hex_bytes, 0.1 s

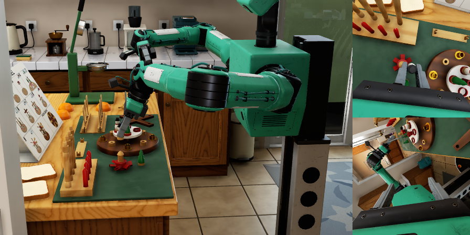R -105 393 1880, 24 41 -88, 11 89 45, 80. L -174 508 1434, -43 90 -4, -9 0 100, 20. Base. Camera 632, 0 30 95, 100 -1 0

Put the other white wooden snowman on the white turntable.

80080080080080080046477F9337A7800800800E95800800800
